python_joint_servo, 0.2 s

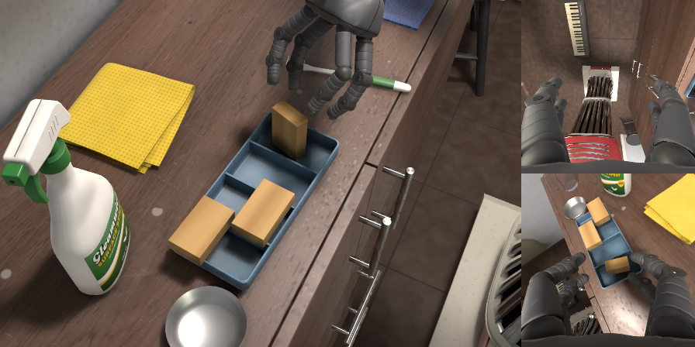R joints 81 127 -95 138 -122 38 -31, 317 -543 116, 64 -14 -75, -45 -86 -23, 64, tips 18 -40 147, 18 40 146, -18 39 146, -18 -39 146. L joints 114 1 -86 78 -71 98 -12, 463 -90 292, 0 0 -100, 0 -100 0, 126, tips 18 74 147, 18 -74 147, -18 -74 147, -18 74 147. Torso joints 421. Camera 776 -354 675, -49 -27 -83, -46 89 -2
right.servo_j([1.410, 2.220, -1.662, 2.408, -2.122, 0.657, -0.548])
right.gripper.move(0.064)
right.move_thumb(0.018, -0.040, 0.147)
right.move_index(0.018, 0.040, 0.146)
right.move_middle(-0.018, 0.039, 0.146)
right.move_ring(-0.018, -0.039, 0.146)
left.servo_j([1.982, 0.021, -1.498, 1.353, -1.246, 1.718, -0.201])
left.gripper.move(0.126)
left.move_thumb(0.018, 0.074, 0.147)
left.move_index(0.018, -0.074, 0.147)
left.move_middle(-0.018, -0.074, 0.147)
left.move_ring(-0.018, 0.074, 0.147)
torso.move(0.421)

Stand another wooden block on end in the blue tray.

right.servo_j([1.515, 2.225, -1.712, 2.403, -2.093, 0.714, -0.224])
right.gripper.move(0.063)
right.move_thumb(0.018, -0.040, 0.146)
